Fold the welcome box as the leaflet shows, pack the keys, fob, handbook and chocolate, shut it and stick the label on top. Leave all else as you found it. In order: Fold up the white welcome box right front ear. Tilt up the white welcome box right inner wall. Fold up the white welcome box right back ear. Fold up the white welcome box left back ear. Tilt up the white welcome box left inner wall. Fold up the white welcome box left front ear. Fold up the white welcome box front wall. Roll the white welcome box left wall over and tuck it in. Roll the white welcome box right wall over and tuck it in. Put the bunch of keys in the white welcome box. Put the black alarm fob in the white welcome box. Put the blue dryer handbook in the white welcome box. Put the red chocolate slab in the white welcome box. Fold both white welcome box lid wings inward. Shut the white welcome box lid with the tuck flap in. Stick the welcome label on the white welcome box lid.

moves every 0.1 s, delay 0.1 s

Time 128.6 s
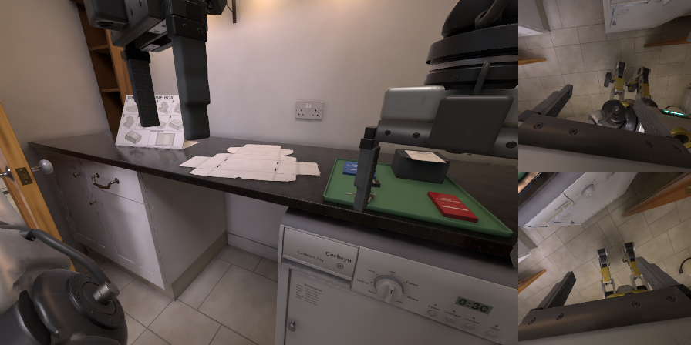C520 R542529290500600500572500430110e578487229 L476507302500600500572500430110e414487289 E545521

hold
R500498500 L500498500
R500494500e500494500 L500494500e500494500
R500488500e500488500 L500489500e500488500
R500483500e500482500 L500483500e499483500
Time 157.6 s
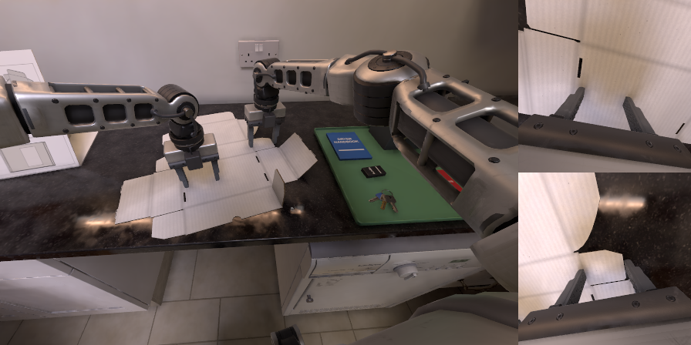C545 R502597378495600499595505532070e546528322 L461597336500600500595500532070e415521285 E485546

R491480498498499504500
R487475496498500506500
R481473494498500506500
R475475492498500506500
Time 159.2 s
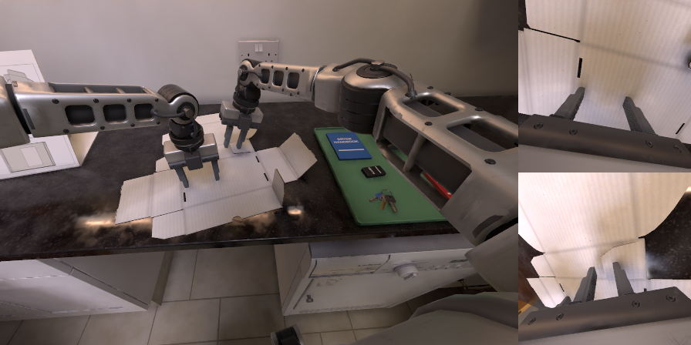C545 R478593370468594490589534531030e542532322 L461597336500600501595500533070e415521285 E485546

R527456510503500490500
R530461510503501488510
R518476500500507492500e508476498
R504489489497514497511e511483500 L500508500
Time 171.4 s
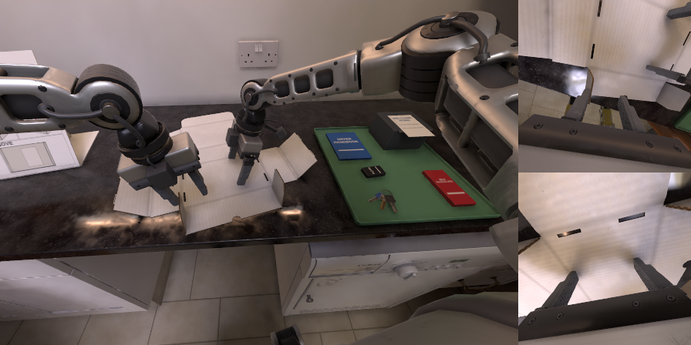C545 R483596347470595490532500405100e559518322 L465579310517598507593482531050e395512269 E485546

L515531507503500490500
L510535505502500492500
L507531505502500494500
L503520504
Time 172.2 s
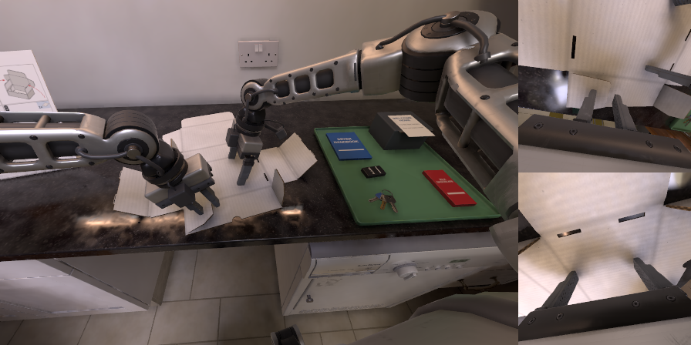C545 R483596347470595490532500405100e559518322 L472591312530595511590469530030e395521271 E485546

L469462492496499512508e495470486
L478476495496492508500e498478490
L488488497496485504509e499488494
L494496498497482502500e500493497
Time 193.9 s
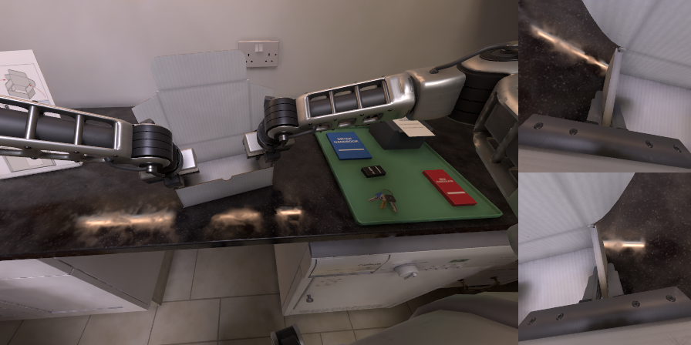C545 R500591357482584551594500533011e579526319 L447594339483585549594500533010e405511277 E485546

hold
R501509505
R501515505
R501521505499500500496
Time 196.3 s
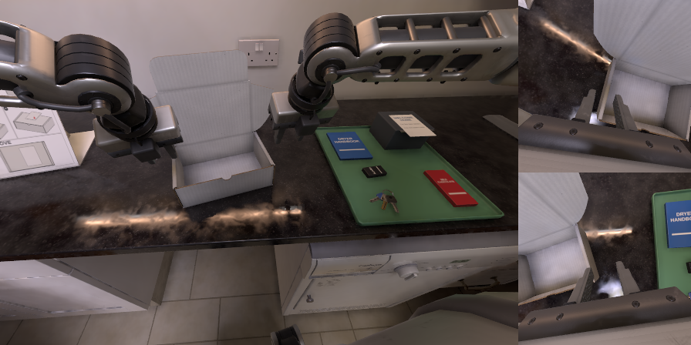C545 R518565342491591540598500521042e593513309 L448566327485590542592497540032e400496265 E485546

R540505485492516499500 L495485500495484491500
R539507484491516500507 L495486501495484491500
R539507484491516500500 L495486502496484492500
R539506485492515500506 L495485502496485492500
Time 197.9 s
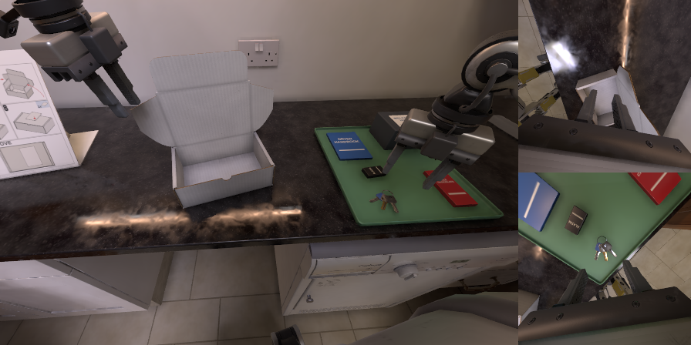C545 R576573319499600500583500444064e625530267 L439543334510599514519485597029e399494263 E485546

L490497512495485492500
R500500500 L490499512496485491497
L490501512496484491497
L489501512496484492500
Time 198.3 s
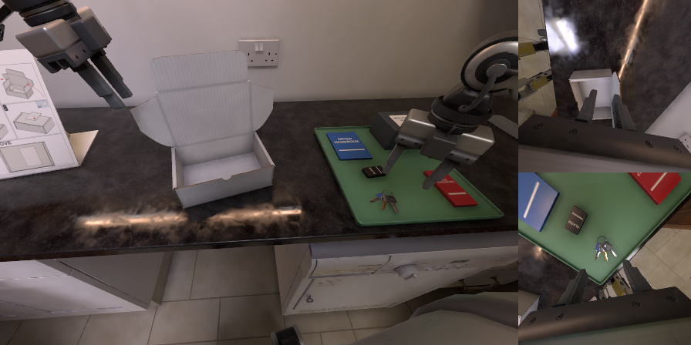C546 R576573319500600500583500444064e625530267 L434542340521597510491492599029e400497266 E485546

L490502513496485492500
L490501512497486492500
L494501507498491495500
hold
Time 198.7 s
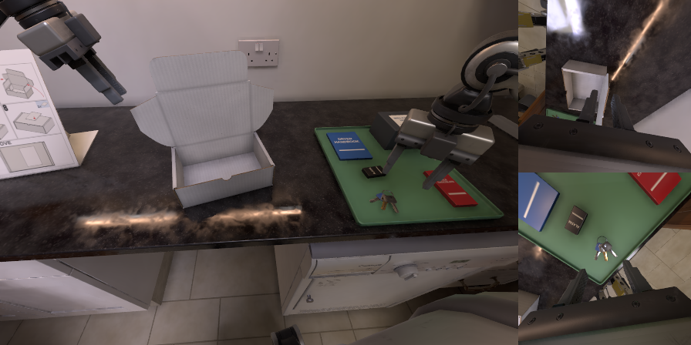C545 R576573319500600500583500444064e625530267 L430543344530595510471499596026e401500268 E485546

L500500500
L500500500500500500500
hold
hold
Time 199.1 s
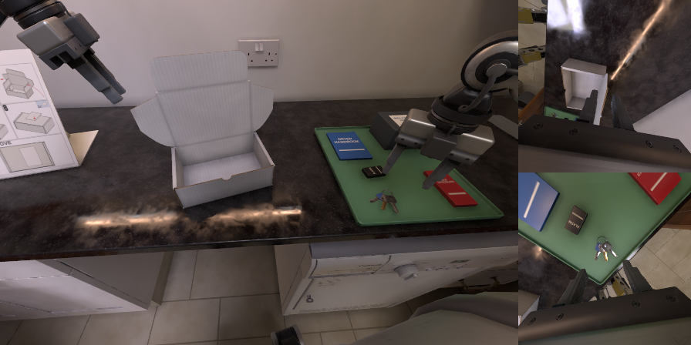C545 R576573319500600500583500444064e625530267 L429543345531595510468500595026e401501269 E485546

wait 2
L500500499
R501499499 L501499498
hold
L500500499
hold
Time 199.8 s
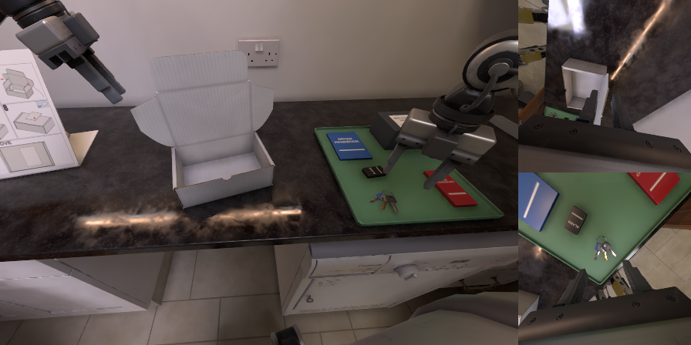C545 R576573319500600500583500444064e626530267 L429542344531595510468500595026e401501268 E485546

hold
R503521506
R507541511500501499500
R507550510
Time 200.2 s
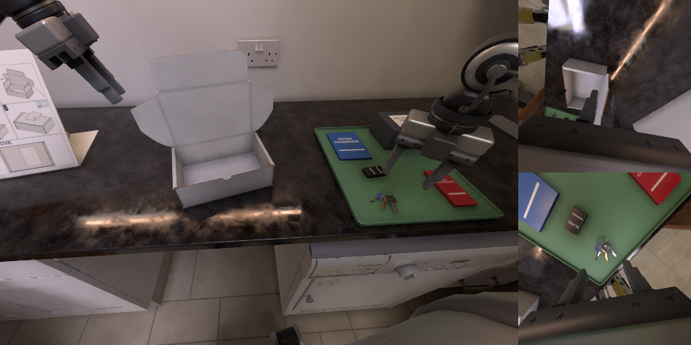C545 R577576320500600500583500444064e626530267 L429542344531595510468500595026e400501268 E485546

R505547507
R503534503
R501518501
R500506500
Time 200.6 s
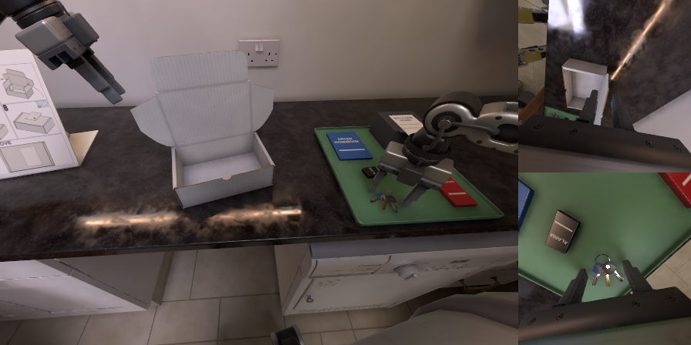C545 R579595322501600499582499443064e625530268 L429542344531595510468500595026e400501268 E485546

hold
R500502500500500500497
hold
R500502500500500500497
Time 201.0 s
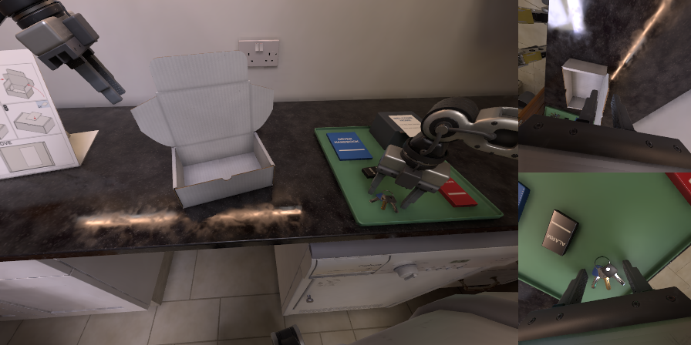C545 R579596323500600500582500443061e625530268 L429543344531595510468500595026e400501268 E485546

hold
R500502500500500500497
hold
R500502500500500500497
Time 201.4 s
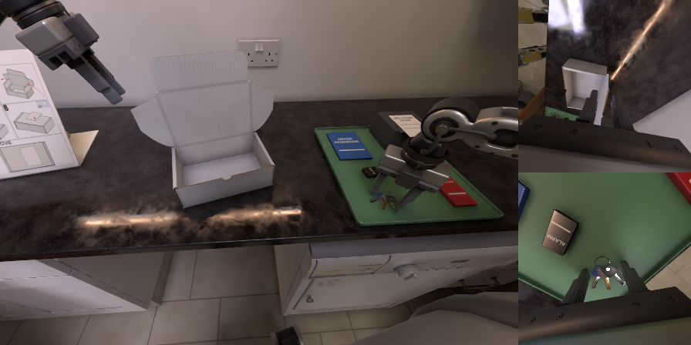C545 R579596323500600500582500443056e625530268 L429543344531595510468500595026e400501268 E485546

hold
R500502500500500500497
hold
R500502500500500500497
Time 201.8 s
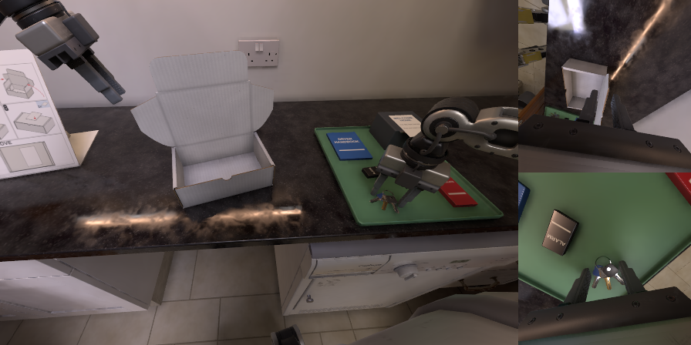C545 R579596323500600500582500443051e625530268 L429542344531595510468500595026e400501268 E485546

hold
R500502500500500500497
hold
R500502500500500500497
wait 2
R499479500500499500500
R497457501500497500500
R488448504500492500500
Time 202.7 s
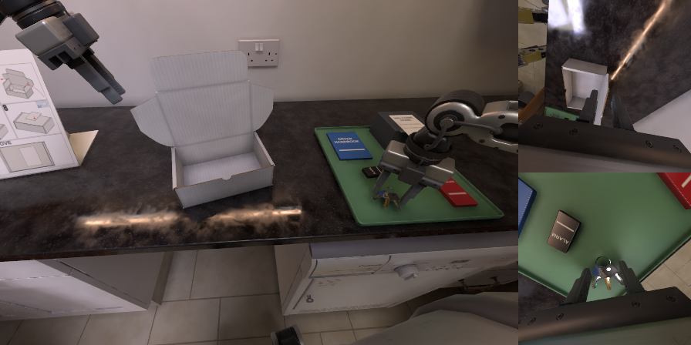C546 R579590323500600500583500444050e625530268 L429542344531595510468500595026e400501268 E485546

R477454507499486500500
R464468512499483500500
R454483516500483500500e479481543
R448493517500483500500e474477546
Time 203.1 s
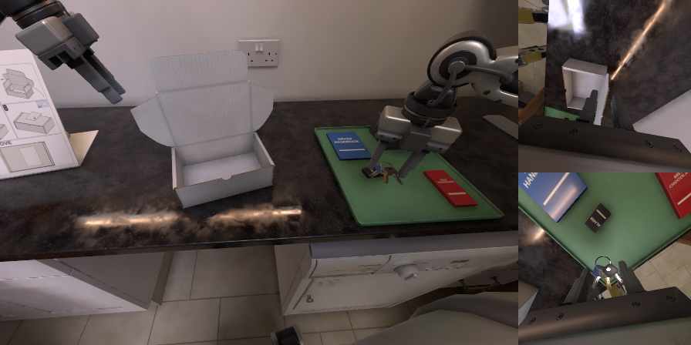C545 R570574326500600500591500459050e622527277 L429542344531595510468500595026e400501268 E485546

R448497517500483500500
R448500517500484500500
R447500518501484500500
R447500517500483501500
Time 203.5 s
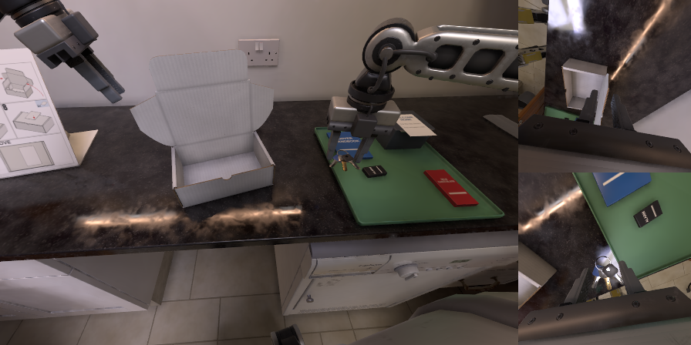C545 R545572334501600500599499485050e609518296 L429542344531595510468500595026e400500268 E485546

R447499516500483501500
R447499516501483500500
R447500514501483500500
R446501509500483501500e452495522
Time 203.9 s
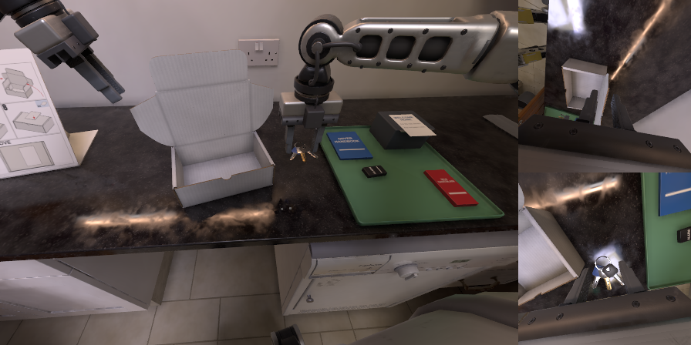C545 R522572340501600500599499511050e590515311 L429542344531595510468500595026e400500268 E485546

R446501504500484501500
R446501499500488500500 L500500500
R449502496500493500500
R468502496
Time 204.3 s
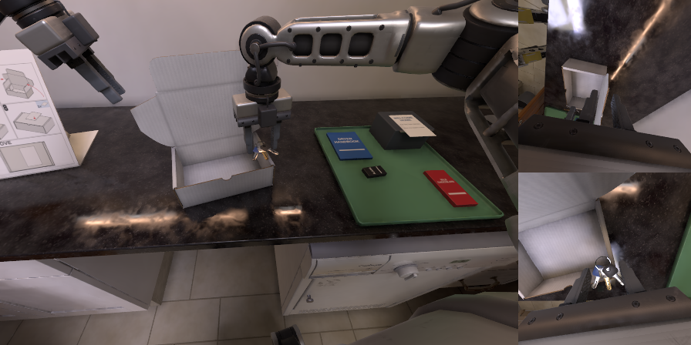C545 R501573342501600500596499530050e569514319 L429542344531595510468500595026e400501268 E485546

R489500498501499501500
hold
hold
hold
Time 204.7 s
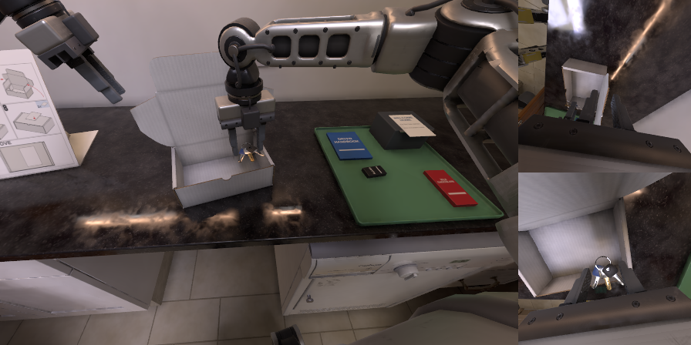C545 R493573340500600500595500533050e562514320 L429542344531595510468500595026e400501268 E485546

hold
R495519506
R491539511
R492550508
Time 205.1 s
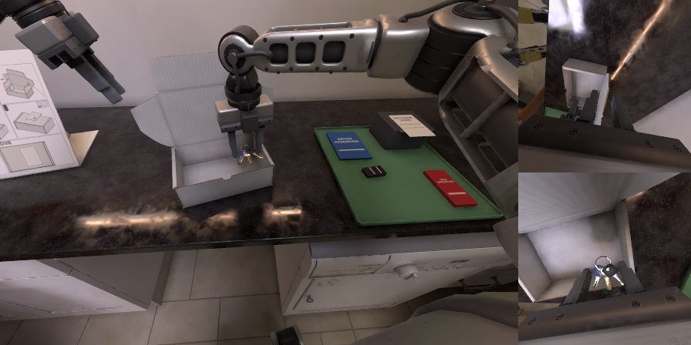C545 R492578342500600500595500532050e561516321 L429542344531595510468500595026e400501268 E485546

R497548503e492521503
R500535500e497513501
R500519500500500500509 Le501497499
R500506500
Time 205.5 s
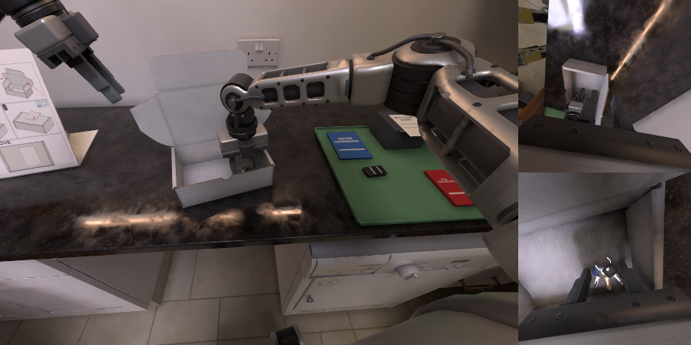C545 R490595343500600500595500532050e557524322 L429542344531595510468500595026e400500268 E485546

hold
hold
hold
hold
R501479499
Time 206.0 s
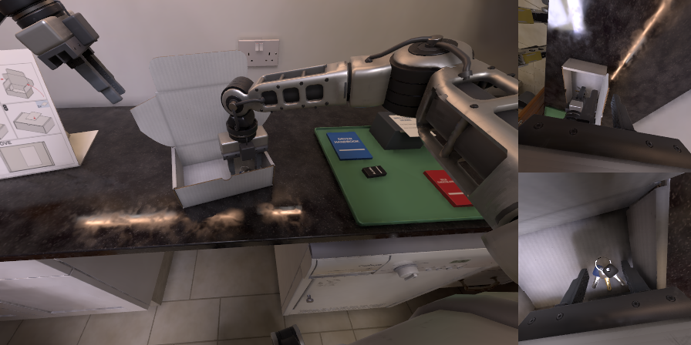C545 R490596344500600500595500532059e557525322 L429542344531595510468500595026e401500268 E485546

R501458498500500500500
R500454498
R501464497
R504468499
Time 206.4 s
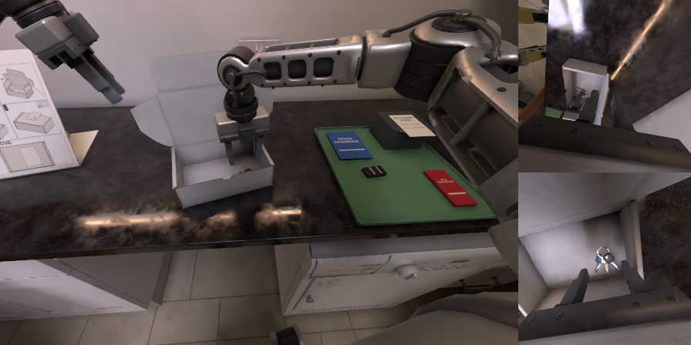C545 R491581343500600500595500532059e559519321 L429542344531595510468500595026e401500268 E485546

R507470500500501500500
R515477501500507500500
R523484502501514500497
R528493503501518500500
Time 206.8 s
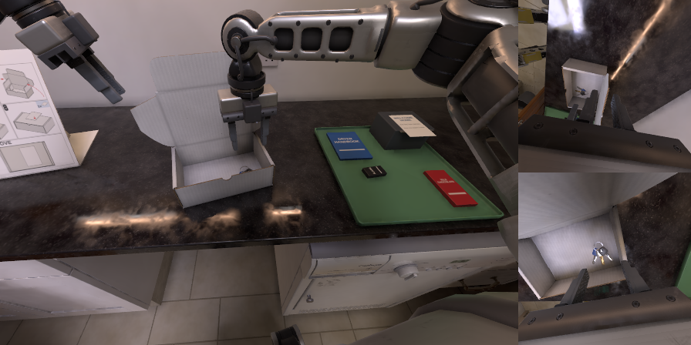C545 R495570343500600501597500526059e563513320 L429542344531595510468500595026e401500268 E485546

R530501504501519500495
R531504504501519500500
R532504503502519500500
R532504502502519500500
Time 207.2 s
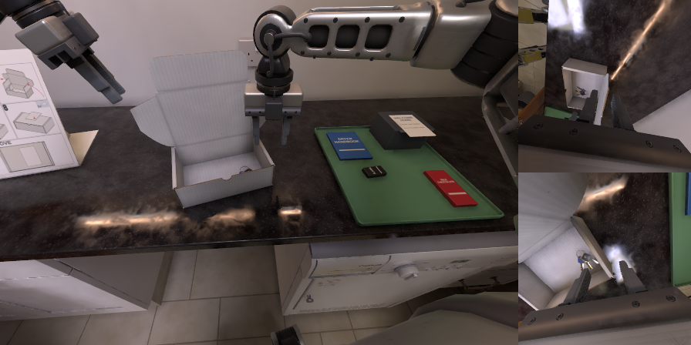C545 R508570344500600503600500498052e574512317 L429542344531595510468500595026e401500268 E485546

R532503501501519499495
R532502501501519499500e523498489
R532501500502519499500
R532501499502519500500
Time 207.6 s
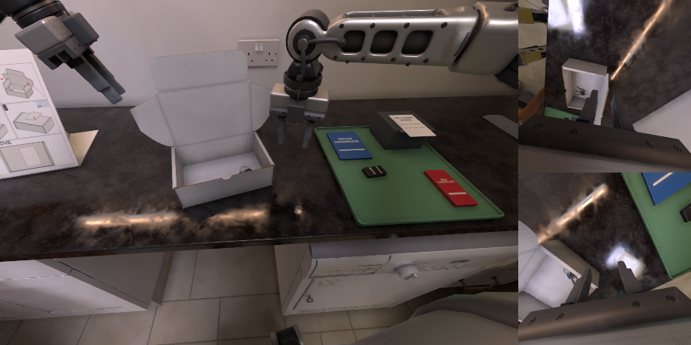C545 R522571345502600505595500470047e585513313 L429542344531595510468500595026e401500268 E485546

R532501498501519499500
R532501499501518499500
R531501499501518499500
R532501498501519499500
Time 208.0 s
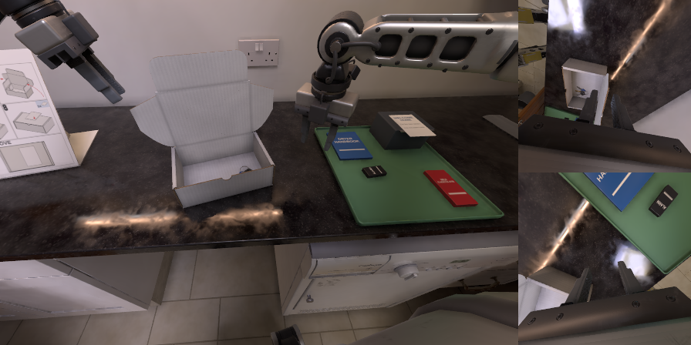C545 R536571345504600507583500445047e596514307 L429542344531595510468500595026e401500268 E485546

R533501499501519499500
R532501499501519499500
R532500498501519498500
R532500498501519498500
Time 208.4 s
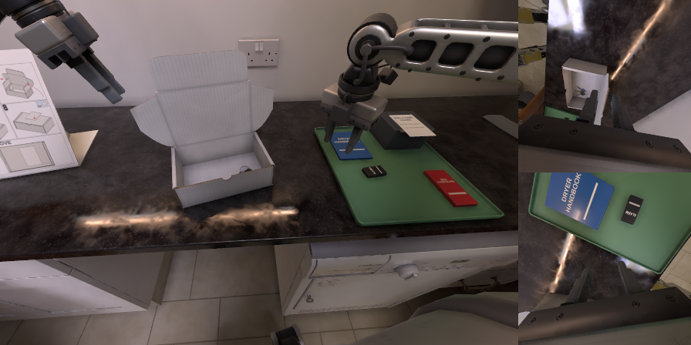C545 R549572344507600506564500423047e604516301 L429542344531595510468500595026e401500268 E485546

R532501499501519498500e514502485
R532501498500519498500
R532501498500519499500
R532501498500519499500
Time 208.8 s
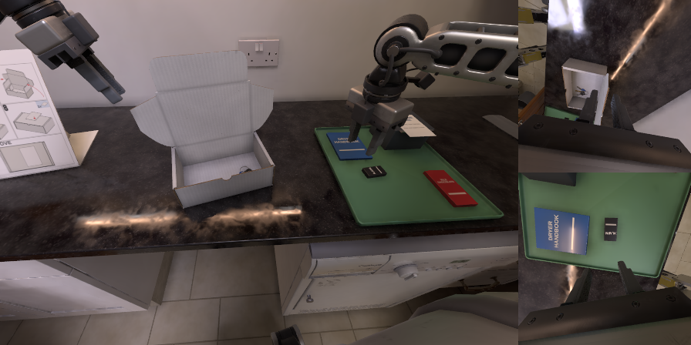C545 R563572343511599505540500408047e611518294 L429542344531595510468500595026e401500268 E485546

R530501499501517498500
R518500499501511498500
R507500499500504499500
hold
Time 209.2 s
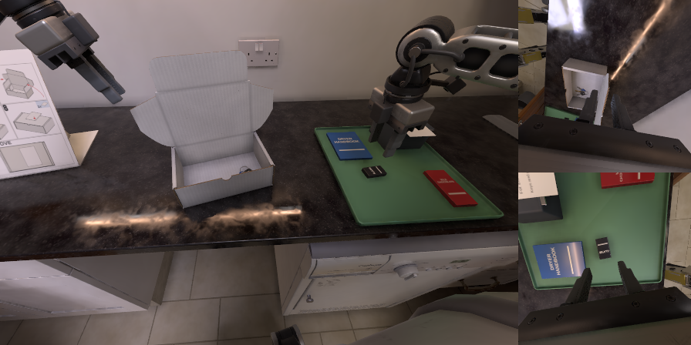C545 R573572343514599503520500402047e615520289 L429542344531595510468500595026e401500268 E485546

hold
R506520502500500500500
R511540503500501500500
R512551502
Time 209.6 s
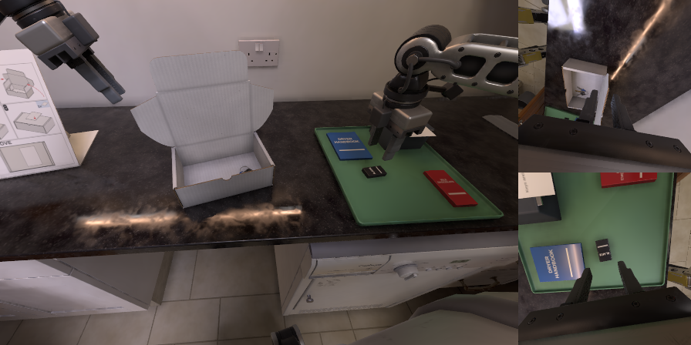C545 R575578344514599503520500402047e616521289 L429542344531595510468500595026e401500268 E485546

R508547502500501500500
R504533500
R501517500
R500507500
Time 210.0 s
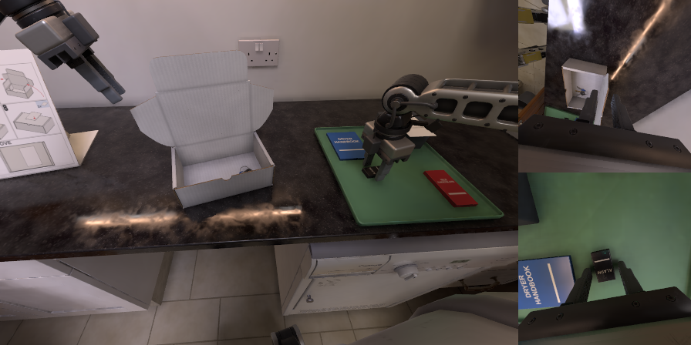C546 R578595344514599502519499402047e616526288 L429542344531595510468500595026e401500268 E485546

hold
hold
R500501500500500500497
hold
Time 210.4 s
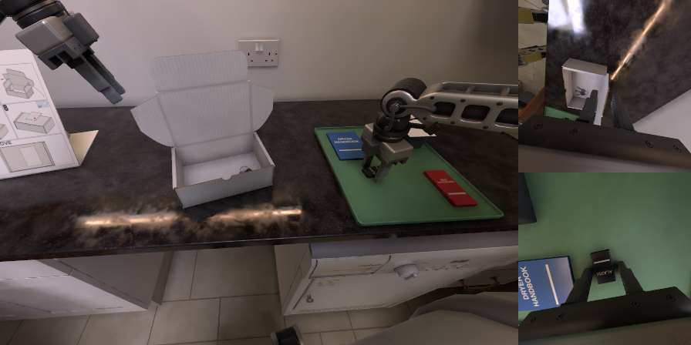C545 R578596344514599503519500402047e616526289 L429542344531595510468500595026e401500268 E485546

R500501500500500500497
hold
R500501500500500500497
hold
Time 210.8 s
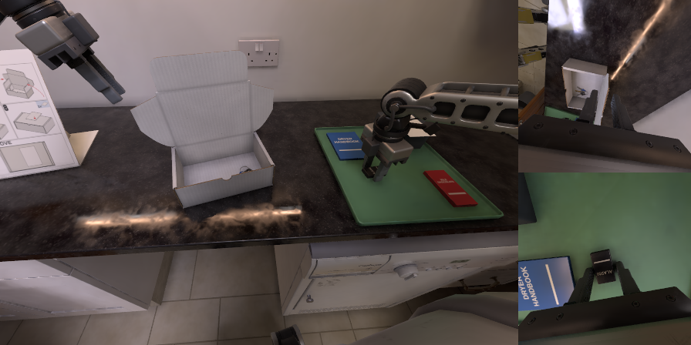C545 R578596344514599503519500402039e616526289 L429542344531595510468500595026e401500268 E485546

R500501500500500500497
hold
R500501500500500500497
hold
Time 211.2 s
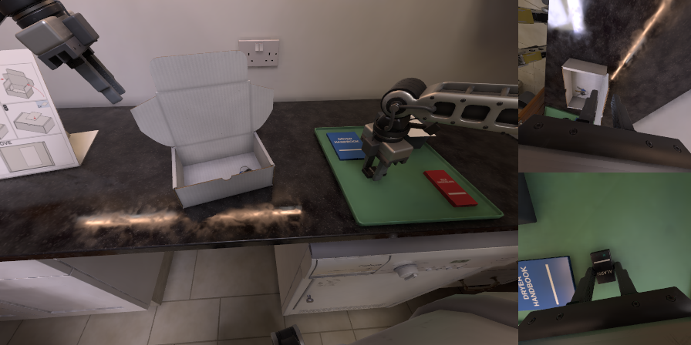C545 R578596344514599503519500402033e616526289 L429542344531595510468500595026e401500268 E485546

R500501500500500500497
hold
R500501500500500500497
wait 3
R500487500500500500497
R500474500e501493497
R498466500500496501500e501491497
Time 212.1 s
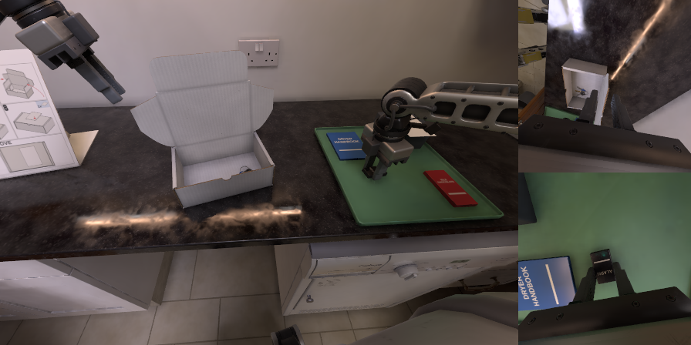C545 R578595344514599503519500402031e616526288 L429542344531595510468500595026e401500268 E485546

R496467500500492500500
R492469501500487500500
R486472501500483500500
R479477501500481500500
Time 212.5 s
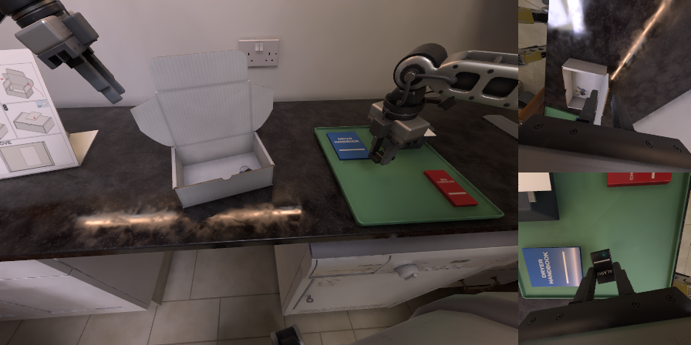C545 R576580344513599504530500404031e616522287 L429542344531595510468500595026e401500268 E485546

R473484502500481500500
R469491502500482500500
R468496501499482500500
R467498501500481500500
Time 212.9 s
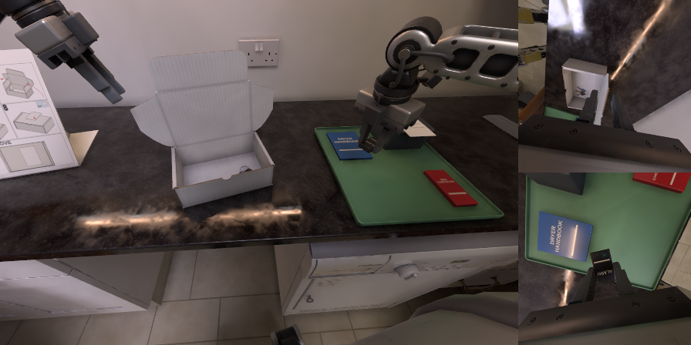C545 R566573345511599508555500416031e613519292 L429542344531595510468500595026e401500268 E485546

R467499502500481500500e485492516
R467500502500481500500e483490516
R467500502500482500500
R467500501500482500500
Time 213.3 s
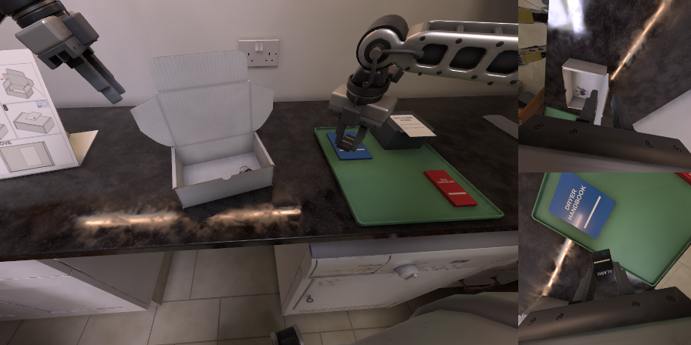C545 R551572345509599510576500435031e606516299 L429542344531595510468500595026e401500268 E485546

R467500501500481501500
R467500501500481501500
R467500501500482500500
R466500501500482500500
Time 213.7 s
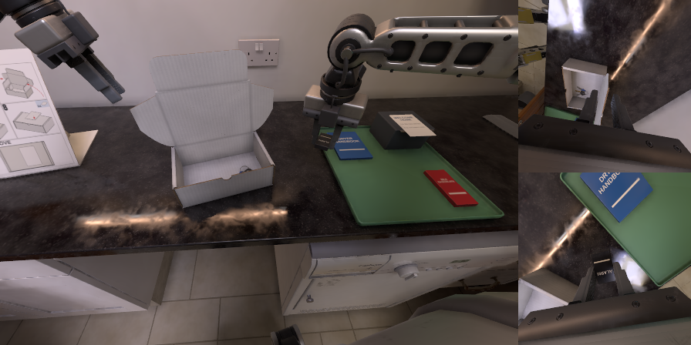C545 R537572345506599512591500458031e598514305 L429542344531595510468500595026e401500268 E485546

R466500501500481500500
R467500502500481500500
R467500503500481501500e478495511
R467500504500482501500
